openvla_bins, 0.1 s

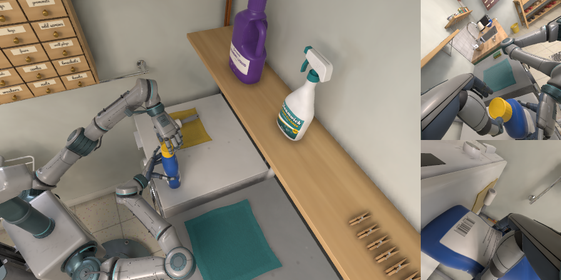R -178 115 1083, 94 -12 32, -29 -77 56, 93, tips 15 -17 120, 21 93 122, 4 93 124, -12 98 121, -32 123 77. L -170 18 937, -4 60 80, -67 -61 43, 56, tips 15 -15 122, 21 -85 123, 4 -87 123, -13 -89 119, -28 -89 104. Camera 1056, 5 -60 -80

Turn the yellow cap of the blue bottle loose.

128 128 128 128 128 128 220 128 128 128 128 128 128 128 128 128 128 128 128 128 128 128 128 132 133 128 134 136 181 128 128 128 128 128 128 128 128 128 128 128 128 128 128 128
